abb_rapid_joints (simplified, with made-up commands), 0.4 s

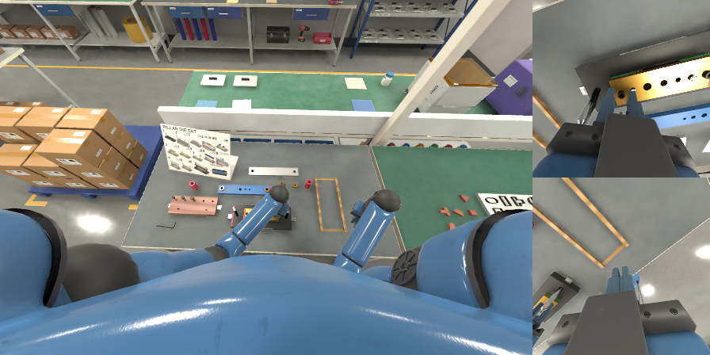R joints 35 -9 121 0 -111 0, 317 -382 177, 1 0 -100, -57 -82 0, 5. L joints -42 7 86 0 -93 -166, 380 -49 82, 0 0 -100, 46 89 0, 24. Torso joints 839. Base. Head 0 60. Camera 97 0 928, 50 0 -87, 0 -100 0
T_ROB_R: MoveAbsJ [35.3,-9.2,120.6,0.3,-111.0,-0.1], v10, fine, tool0;
T_ROB_R: g_MoveTo 4.8;
T_ROB_L: MoveAbsJ [-41.5,7.0,85.8,-0.2,-92.8,-165.9], v10, fine, tool0;
T_ROB_L: g_MoveTo 24.2;
Set_torso [839.1];
Set_base [0.0,0.0,0.0];
Set_head [0.1,60.0];

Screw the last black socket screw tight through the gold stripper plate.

T_ROB_R: g_MoveTo 7.4;
T_ROB_L: MoveAbsJ [-41.5,7.0,86.6,-0.1,-93.8,-144.8], v20, fine, tool0;
T_ROB_L: g_MoveTo 0.3;
Set_base [0.1,0.0,0.0];
